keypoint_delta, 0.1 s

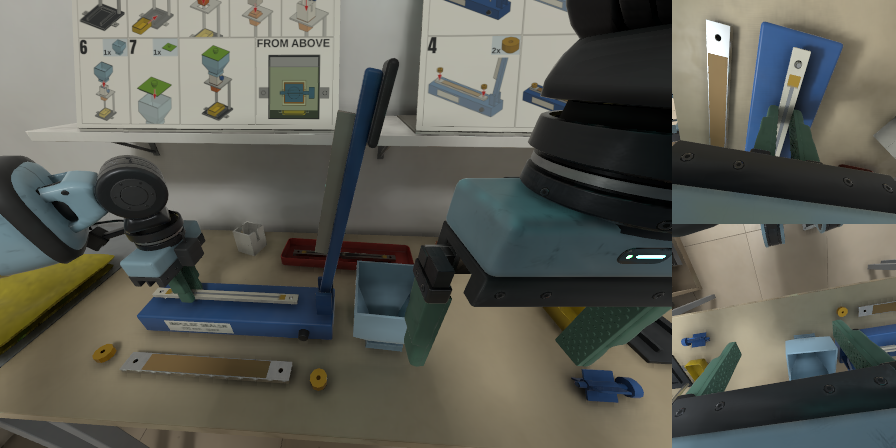R 120 164 90, 0 100 0, -100 0 0, 110. L -268 329 280, 1 100 1, 5 -1 100, 15. Base. Camera 1152, 0 54 84, 100 0 0

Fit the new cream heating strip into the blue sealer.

R500500500 L500505500499500485501500515 B500500500
